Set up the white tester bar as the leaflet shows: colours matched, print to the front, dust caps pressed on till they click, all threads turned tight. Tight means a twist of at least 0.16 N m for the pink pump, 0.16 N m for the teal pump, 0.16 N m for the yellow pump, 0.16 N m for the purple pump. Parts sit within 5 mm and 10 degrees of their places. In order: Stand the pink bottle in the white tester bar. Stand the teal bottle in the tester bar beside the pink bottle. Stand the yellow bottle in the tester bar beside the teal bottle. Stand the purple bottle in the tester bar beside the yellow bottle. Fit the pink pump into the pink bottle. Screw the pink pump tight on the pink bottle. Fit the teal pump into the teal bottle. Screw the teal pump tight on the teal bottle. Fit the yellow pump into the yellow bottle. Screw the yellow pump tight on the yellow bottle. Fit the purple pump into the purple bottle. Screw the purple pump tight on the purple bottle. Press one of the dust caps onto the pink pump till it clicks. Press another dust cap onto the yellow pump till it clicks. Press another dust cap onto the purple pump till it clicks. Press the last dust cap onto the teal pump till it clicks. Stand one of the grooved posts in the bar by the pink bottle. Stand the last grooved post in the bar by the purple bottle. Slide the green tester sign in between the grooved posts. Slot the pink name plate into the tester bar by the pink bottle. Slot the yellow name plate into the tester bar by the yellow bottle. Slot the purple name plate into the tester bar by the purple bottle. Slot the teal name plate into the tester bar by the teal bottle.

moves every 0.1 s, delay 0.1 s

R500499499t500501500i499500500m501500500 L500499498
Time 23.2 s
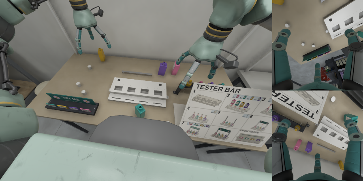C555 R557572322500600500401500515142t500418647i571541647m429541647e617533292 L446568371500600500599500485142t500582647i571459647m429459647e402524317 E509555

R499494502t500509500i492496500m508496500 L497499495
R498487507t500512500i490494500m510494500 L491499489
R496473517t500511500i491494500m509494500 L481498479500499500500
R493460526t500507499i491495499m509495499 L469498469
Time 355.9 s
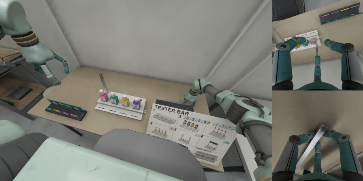C550 R601669356500600500483500401029t500484649i521513647m478513647e604583290 L410574334500600500400500500060t500528647i537478647m463479647e367541284 E515550

Rt500518494i500497500m502497500
R500499498t500520491i501494499m502494499
Rt500522489i501489499m503491498
Rt500522487i500485498m503486497
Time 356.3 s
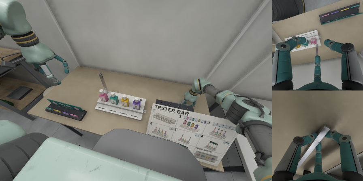C550 R602669356500600500483500401028t500491648i522518647m478517647e604583290 L410574334500600500400500500060t500528647i537478647m463479647e367541284 E515550

Rt500521485i498483497m504482496
Rt500520486i496482496m506482495
hold
R500498499
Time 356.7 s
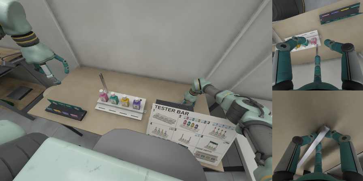C550 R601669356500600500483500401027t500490647i521516647m479516647e604583290 L410574334500600500400500500060t500528647i537478647m463479647e367541284 E515550

R500493499
R500485499501499500500
R501469498503497499500
R501454497505494498500
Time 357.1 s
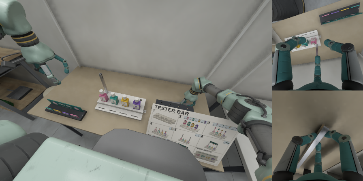C550 R601666356500600501484501401026t500489647i521515647m479515647e605581290 L410574334500600500400500500060t500528647i537478647m463479647e367541284 E515550

R501439497509490496500
R500430497512486495500
R500425496514483494500
R499424496515481494500
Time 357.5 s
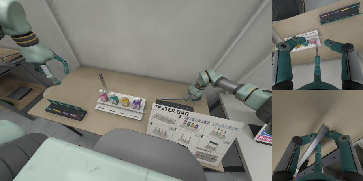C550 R601648356504599511495511401026t500489647i521515647m479515647e618569284 L409574334500600500400500500060t500528647i537478647m463479647e366541284 E515550

R500425497516479494500
R500425497517478494500
R501425497518477493500
R501425497520476493500
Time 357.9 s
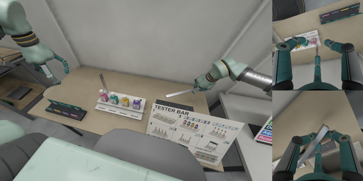C550 R601616356507593536526533409026t500489647i522515647m479515647e629554274 L409574334500600500400500500060t500528647i537478647m463479647e367541284 E515550

R501426496520474492500
R500429496520474493500
R496435497519476493500
R492443498518478495500
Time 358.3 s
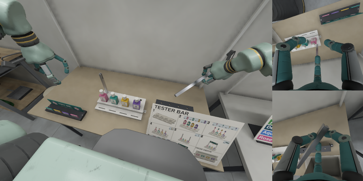C550 R601589356500580560556549434026t500489647i522515647m479515647e636545261 L409574334500600500400500500060t500528647i537478647m463479647e366541284 E515550

R485450499516479495500
R479456499515480495500
R474464500515481496500
R470471500514483497500e500498499
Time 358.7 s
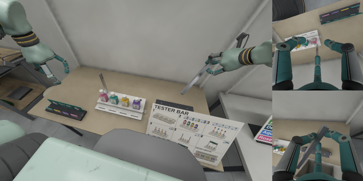C550 R595571356488567573574555462026t500489647i522515647m479515647e639542254 L409574334500600500400500500060t500528647i537478647m463479647e366541284 E515550

R466479500513483497500
R461483500514483496500
R454490500515480496500
R447494501518478496500
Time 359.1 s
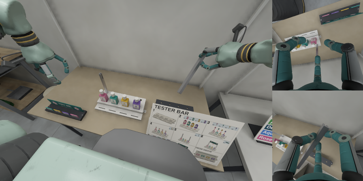C550 R581563357473554580582556490026t500489647i522515647m479515647e639542254 L409574334500600500400500500060t500528647i537478647m463479647e367541284 E515550

R439497502520474496500
R432499502522472496500e489518525
R428500503522471496500
R428500503522472497500
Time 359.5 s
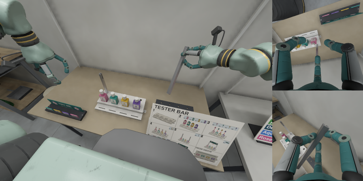C550 R557562358449536578582548531026t500489647i522515647m479515647e637548260 L409574334500600500400500500060t500528647i537478647m463479647e366541284 E515550

R429501503521473498500
R432503502520475499500
R440507502518478499500
R449513501515482500500
